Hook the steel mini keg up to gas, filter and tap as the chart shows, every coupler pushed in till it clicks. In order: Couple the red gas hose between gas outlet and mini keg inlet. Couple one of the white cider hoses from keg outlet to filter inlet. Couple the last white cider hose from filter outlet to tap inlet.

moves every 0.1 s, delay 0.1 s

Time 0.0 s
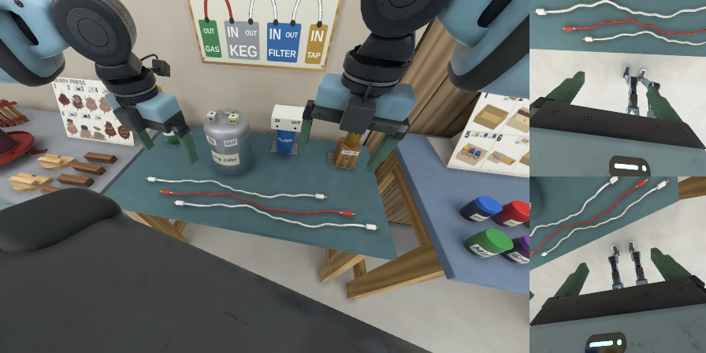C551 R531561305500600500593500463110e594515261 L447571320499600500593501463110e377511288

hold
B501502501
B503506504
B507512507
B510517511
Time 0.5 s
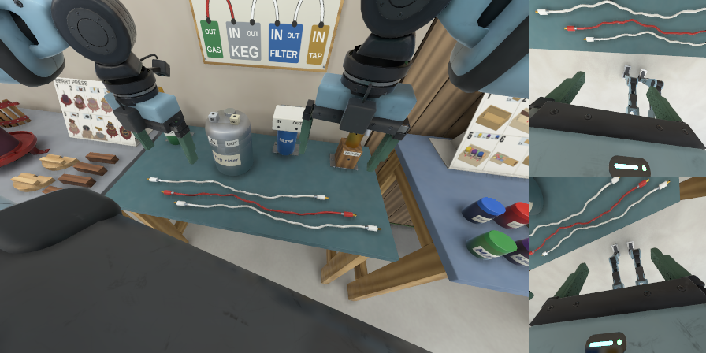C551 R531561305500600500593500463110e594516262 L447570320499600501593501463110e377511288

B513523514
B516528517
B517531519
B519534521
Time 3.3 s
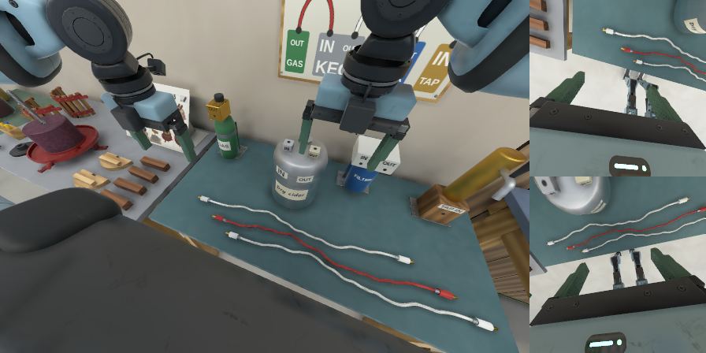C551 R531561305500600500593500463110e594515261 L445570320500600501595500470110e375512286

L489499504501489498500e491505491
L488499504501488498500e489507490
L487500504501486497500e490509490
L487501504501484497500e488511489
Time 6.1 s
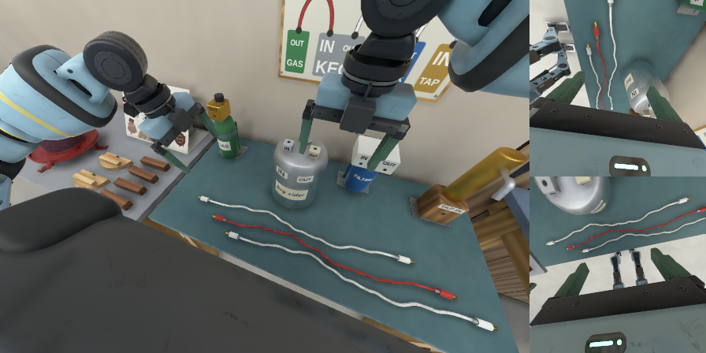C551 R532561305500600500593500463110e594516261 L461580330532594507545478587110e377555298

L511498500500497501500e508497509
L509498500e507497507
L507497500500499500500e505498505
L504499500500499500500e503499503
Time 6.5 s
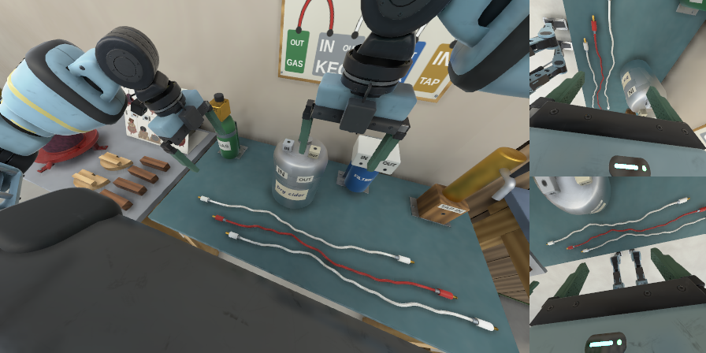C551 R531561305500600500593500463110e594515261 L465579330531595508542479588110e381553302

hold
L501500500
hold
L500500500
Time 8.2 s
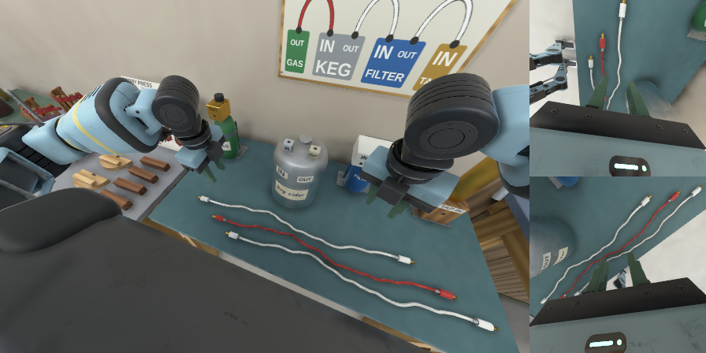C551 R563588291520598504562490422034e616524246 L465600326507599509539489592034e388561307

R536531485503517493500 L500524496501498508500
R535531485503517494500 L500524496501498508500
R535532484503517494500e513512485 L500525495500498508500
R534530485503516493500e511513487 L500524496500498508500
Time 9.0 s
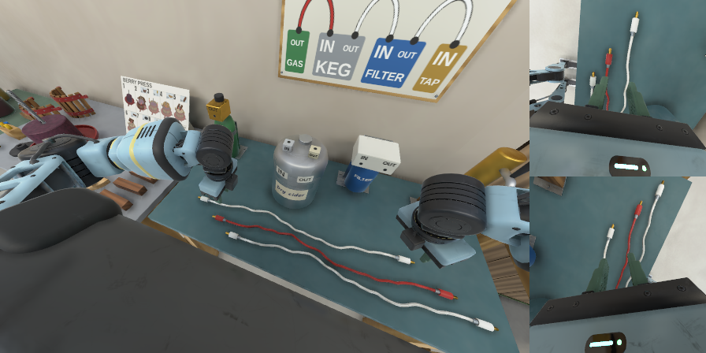C551 R593615278540592496514490402034e627537234 L465621322482598510535496594034e399570310

R533528486503517493500e508515487 L500523495501499507500
R532530485503516494500e505516490 L499525495501499507500
R531530485503516494500 L499524496501499507500
R530529485503516493500e505521489 L498522497501499507500
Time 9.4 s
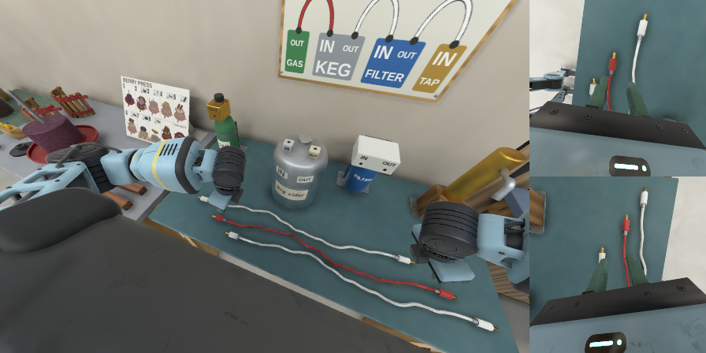C551 R607628271547588489489494401034e630544229 L465632320472595511534499594034e404576311

R528527487503515494500e505524487 L497518499501499505500
R523524489502512495500 L497516499501499504500
R518519491502509496500 L497512499501499503500
R511513495501506498500 L498508500
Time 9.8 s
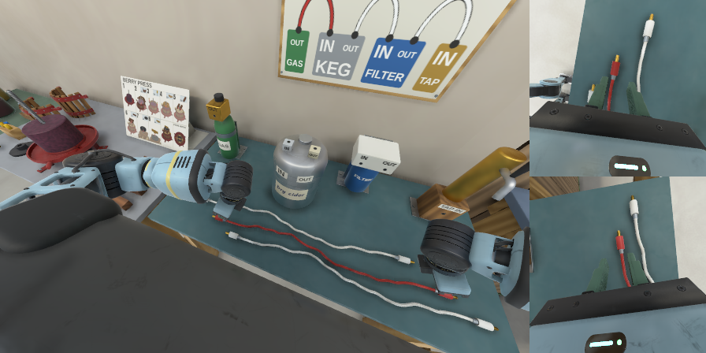C551 R618639266551584483470499405034e631552225 L463639320465593512533500594034e407579311

R506508498501503499500 L499505501500500501500
hold
hold
R500500500
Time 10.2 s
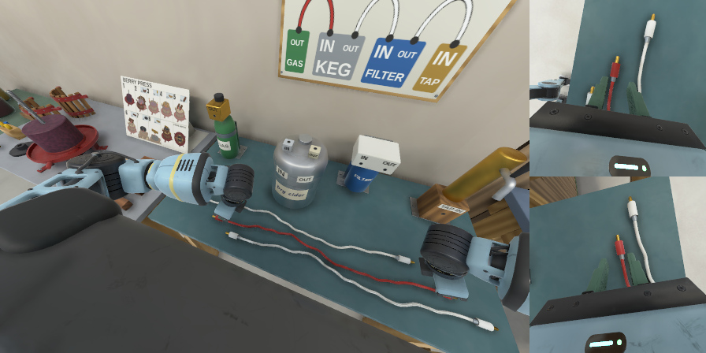C551 R619641266551584482467500406034e632553224 L463640320464593512533500594034e407580311

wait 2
R502505498e500506497 L497505500
R505511496e501512493 L493512500
R509517494e501513493 L491518500
R511520493 L490522500500500499500
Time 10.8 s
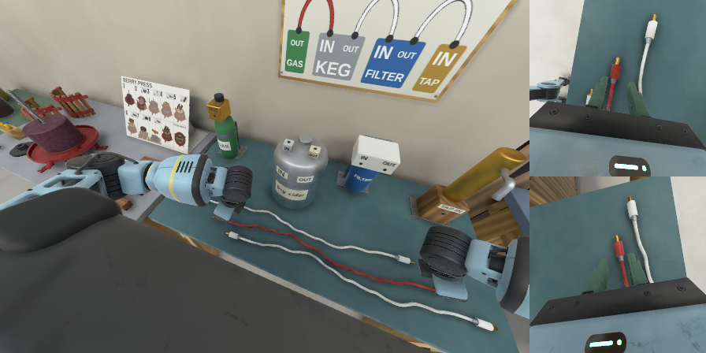C551 R621644265551584482467500406034e632557222 L461644320464593512533500594034e405581309

R510518495500500499500 L491520501
R509515496 L493517501
R507511498 L496512502
R505508498 L497509501
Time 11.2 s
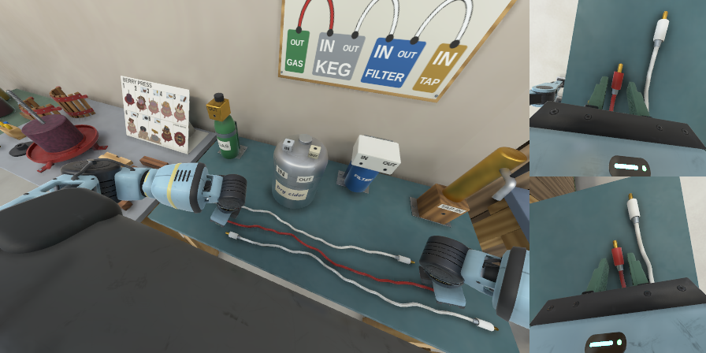C551 R625651262552584482467500406034e632560221 L457651320465593513533500594034e403582307

R503504499 L498505500
hold
hold
hold
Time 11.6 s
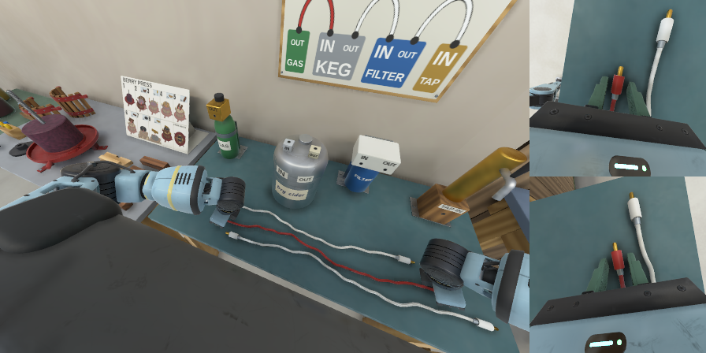C551 R626653262552584482467500405034e632560221 L457653320465593513533500594034e403583307

hold
R501502500500500500466 L500500500500499500466
hold
hold
hold
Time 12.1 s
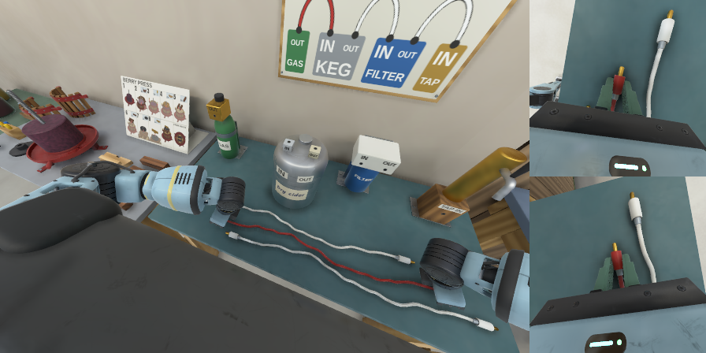C551 R626653262552584482467500406017e632560221 L457653320465593512532500595017e403583307

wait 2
R499496500500500501500 L500495501500501500500
R496490502501500502500 L500490502500502501500
R491482508502501503500 L499483505499505501500e499489505
R484476513502501505500 L498479509499507501500e497485505
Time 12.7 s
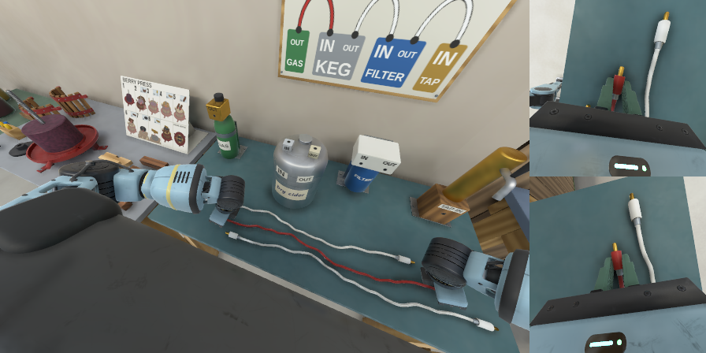C551 R625650263550585483467500406017e632558220 L457650321464593513534500594016e402581308

R476472520503501508500 L496477515499510502500e496484505
R470471526504502509500 L495476519499513503500
R467473528505502510500 L494477522499514503500
R466474530505502511500e495489516 L494478524499514503500
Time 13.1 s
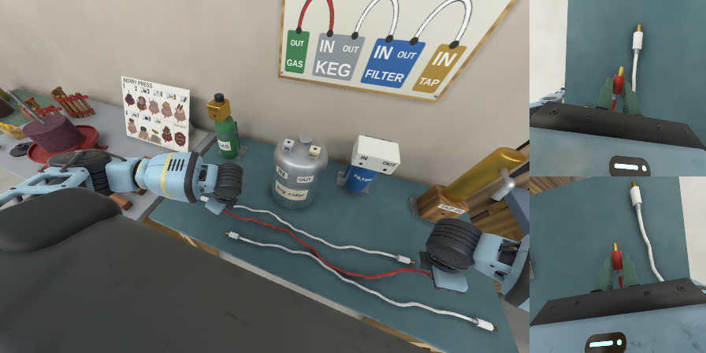C551 R614638273540591486465501406017e632554224 L455641328464592517549503587016e400574310

R465474530505502511500 L495479524499515503500
R465473531505502511500 L495480524499515503500
R465473530506501511500 L495481524499515503500
R465473530506501512500e493491515 L495481523499515503500
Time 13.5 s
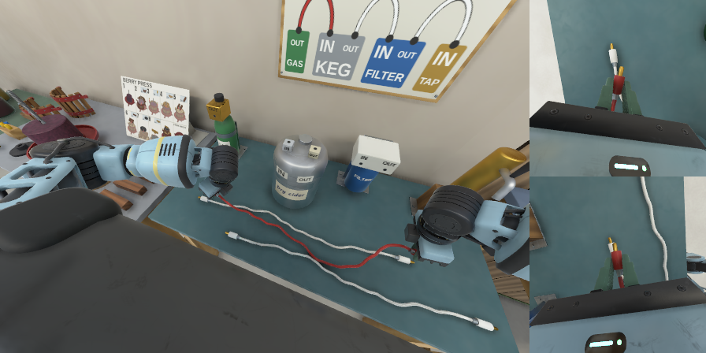C551 R599627286524597493462503408017e629550231 L453632339465591524567507574016e398568311

R465472529506502512500e493490515 L495481522499515502500
R465471529506502512500e492492515 L495481521499515502500
R466471528506501512500e492494514 L496483520499514503500
R467469529507501513500e492493513 L497482520499514503500
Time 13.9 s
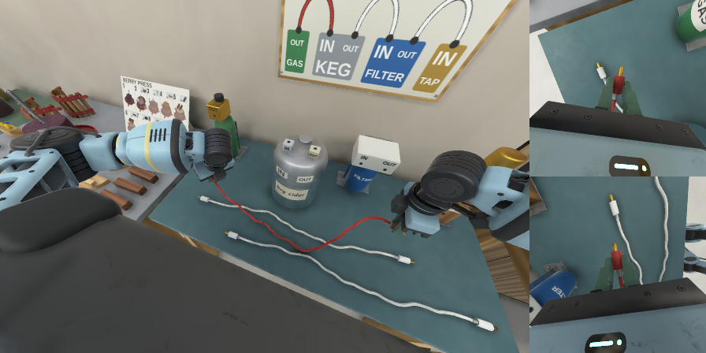C551 R584614298507600501459504409017e625547238 L451623348467590530582511557016e396563311

R467470528507502513500 L496484519499515503500
R466468528507502513500 L496483519499515503500
R466469528506501514500 L496484518499514503500
R465468529507501514500 L497484518499515502500
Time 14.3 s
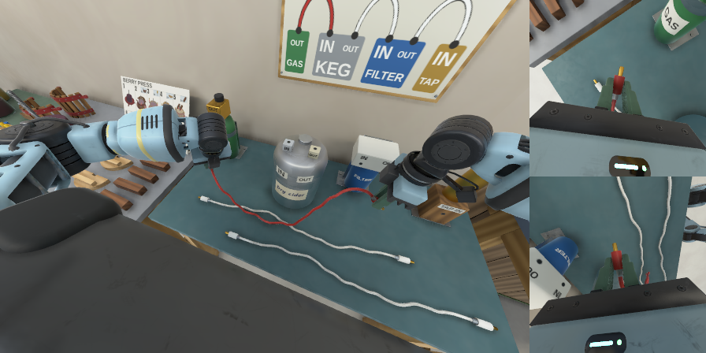C551 R569601311487599511456505410017e621545244 L449616357470589535591516537016e394558311

R465470529507501514500 L497484517499515502500
R465470529507501515500e489497513 L497484517499514503500
R465471529508502515500 L497484517499514503500
R465471530508502515500 L497485516499515503500
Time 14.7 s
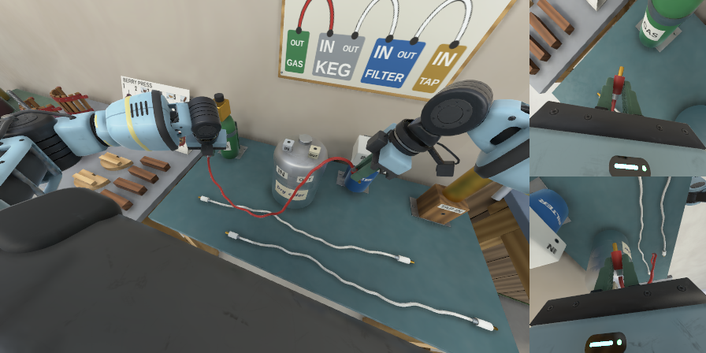C551 R554588324467592521453504412017e616544250 L448609364475589539597520516016e392555310

R463474531508501516500 L497485516499515502500e496488499
R462476532508501516500 L497486516499515502500e496489499
R462479533508501516500 L497485516499515503500
R462481533508501516500 L498486516499514503500
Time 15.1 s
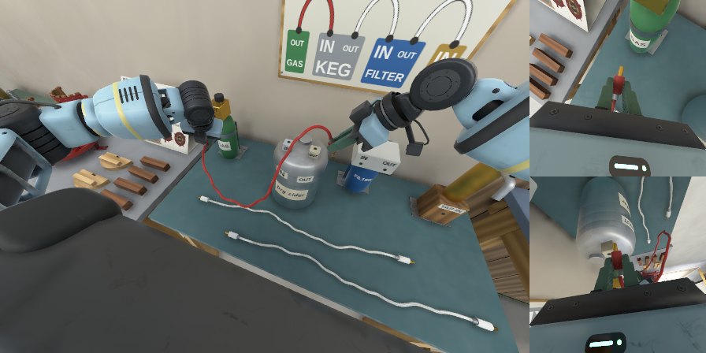C551 R538576337448579532451502413017e608547258 L446603371481588542597524493016e391551310

R463485532508502515500e478510516 L500487518499514503500
R466491529507502514500e478511515 L501490518499514502500
R474497524506501512500e482514511 L502492516499513502500
R481503518505501510500 L503494515499510502500
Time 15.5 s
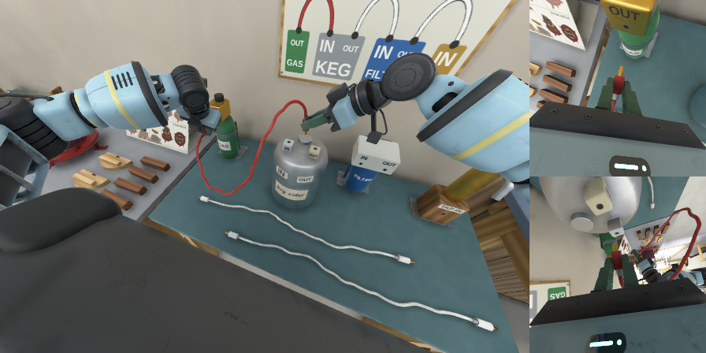C551 R522571351433562540449500414017e598552265 L446598379486589544592528473016e392549310

R489505510503501506500 L504496512500507501500
R495506504502500503500 L504498508500504501500
R498503501
R500502500500500501500 L500500500500501500500
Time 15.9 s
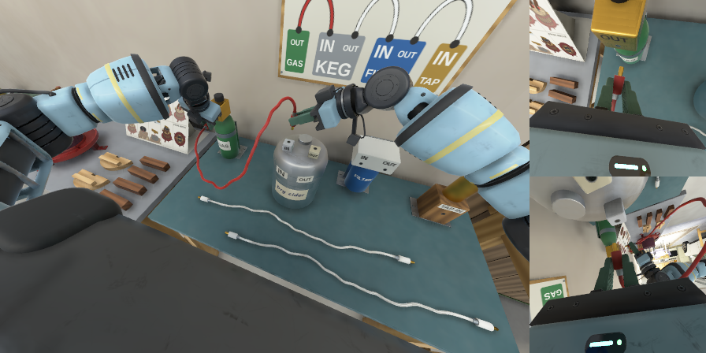C551 R518573354428555543448500414017e596556265 L447596383489589545589529464016e394548312

R500500500
L500500500
hold
hold
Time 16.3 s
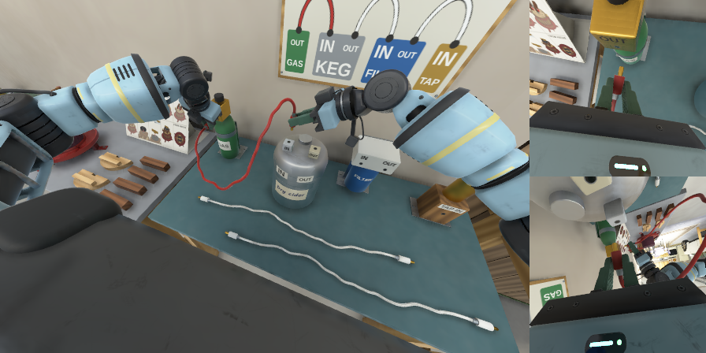C551 R518573355428554543448500414017e596556265 L447596383489589545588529464016e393548312

hold
hold
R499505498 L499501505
R498510496 L498501510
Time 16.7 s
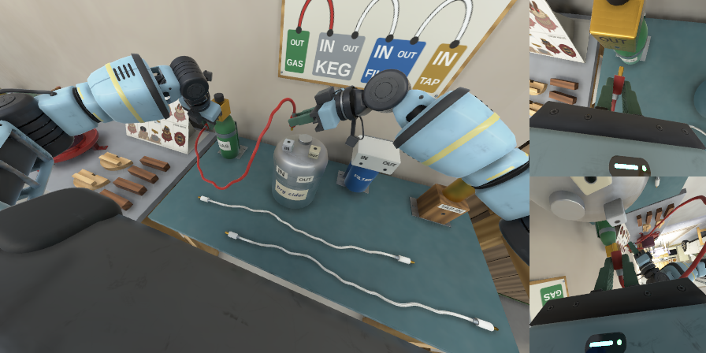C551 R518573354428555543448500414017e596556265 L447596384489589545588529464016e394548312

R497515495500500499500 L498502514499499500500
R496517494501500499500 L498501515
R497516495 L499501513
R499512498 L501500510
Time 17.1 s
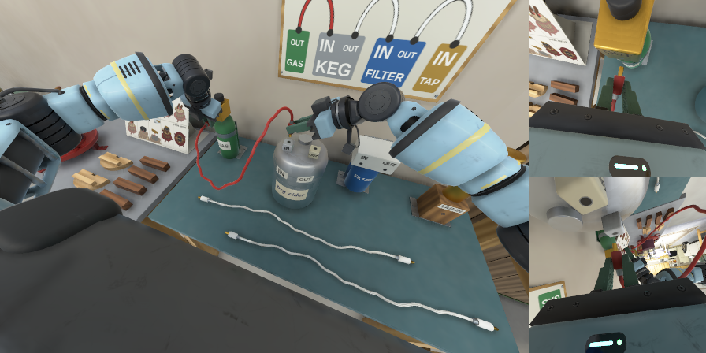C551 R516580352429555544448501414017e597560264 L446597389489589544589529464016e397549314

R500509500 L503500508
R500510500 L503500508
R500512500499500499500 L504500509
R499513501 L505501511
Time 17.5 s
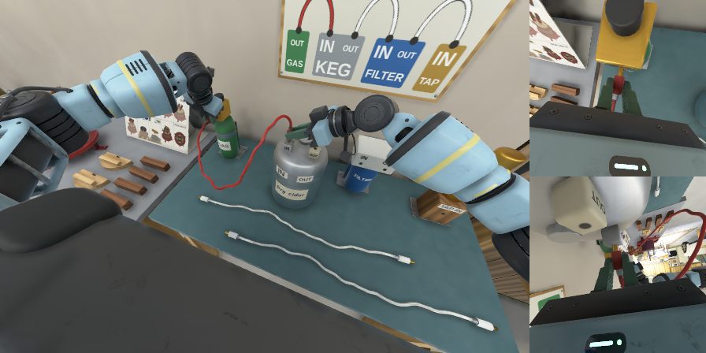C551 R517584352429555544448501414017e597563264 L447597393488589544589529465016e400549316

R499512501499500498500 L505500511
R499516501498500497500 L505500511
R499520501497500496500 L506501513
R498521501 L506501515
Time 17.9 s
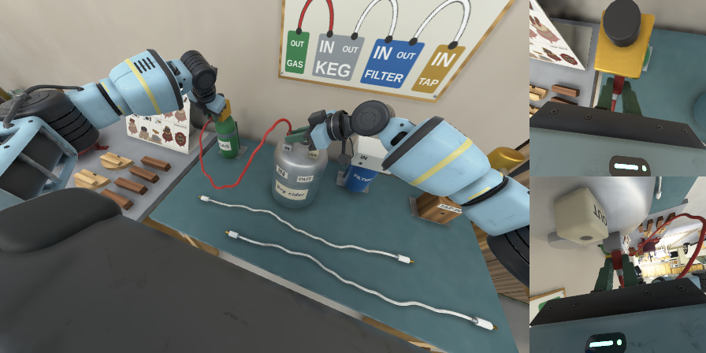C551 R517585353429555544448502415017e597563265 L448597396487590542589529464016e404549318

R498521501
L506501514
hold
hold
